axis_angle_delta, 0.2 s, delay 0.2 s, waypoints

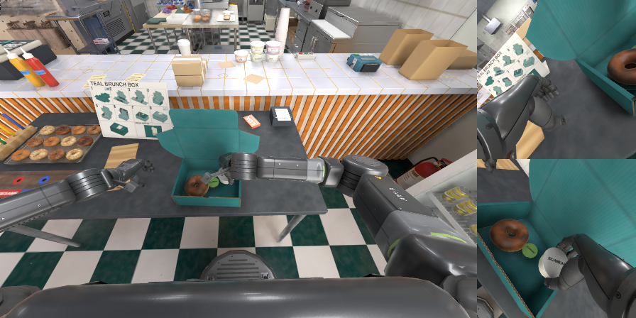R 416 38 122, 4 2 -100, 92 38 5, 58, tips 15 8 124, 21 82 125, 4 80 125, -12 74 122, -27 77 110. L 419 360 106, 17 -3 -98, -97 17 -17, 45, tips 15 -17 124, 21 -77 125, 4 -77 125, -13 -77 122, -27 -80 110. Base. Head -1 51. Camera 68 1 655, 62 -1 -78, -2 -100 0

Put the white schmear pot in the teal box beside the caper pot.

right position: 0.1 0.1 -7.4; gripper: 4.4; thumb: 0.0 1.4 -0.1; index: 0.0 -0.8 0.0; middle: -0.1 -0.4 -0.1; ring: 0.0 0.1 0.0; little: 0.0 0.0 0.0
left position: 0.0 0.0 0.0; thumb: 0.0 0.1 0.0; index: 0.1 -0.1 0.0; middle: 0.0 0.0 0.0; ring: 0.0 0.0 0.0; little: 0.0 0.1 0.0
base: 0.1 0.0 0.0
head: 0.1 0.0
